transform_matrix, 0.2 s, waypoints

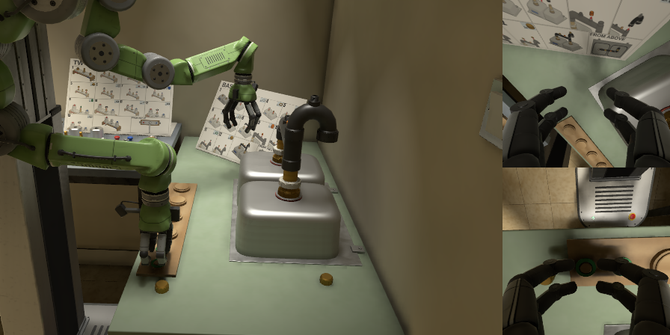R 249 -176 33, 0 0 -100, 1 100 0, 28, tips 18 -22 131, 18 22 131, -18 21 131, -18 -21 131. L 438 404 185, 0 0 -100, 83 -56 0, 58, tips 19 37 146, 18 -37 146, -18 -37 147, -18 37 147. Base. Camera 424 -1051 637, 4 92 -38, 100 -2 5
right matrix: -1.000 0.006 -0.001 0.249 0.006 1.000 0.000 -0.176 0.001 0.000 -1.000 0.033; gripper: 0.028; thumb: 0.018 -0.022 0.131; index: 0.018 0.022 0.131; middle: -0.018 0.021 0.131; ring: -0.018 -0.021 0.131
left matrix: 0.558 0.830 0.002 0.438 0.830 -0.558 0.000 0.404 0.001 0.002 -1.000 0.185; gripper: 0.058; thumb: 0.019 0.037 0.146; index: 0.018 -0.037 0.146; middle: -0.018 -0.037 0.147; ring: -0.018 0.037 0.147
base: 0.000 0.000 0.000

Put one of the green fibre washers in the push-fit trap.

right matrix: -1.000 0.006 0.001 0.250 0.006 1.000 0.000 -0.176 -0.001 0.000 -1.000 0.018
left matrix: 0.558 0.830 0.000 0.438 0.830 -0.558 0.000 0.404 0.000 0.001 -1.000 0.185; middle: -0.018 -0.038 0.147
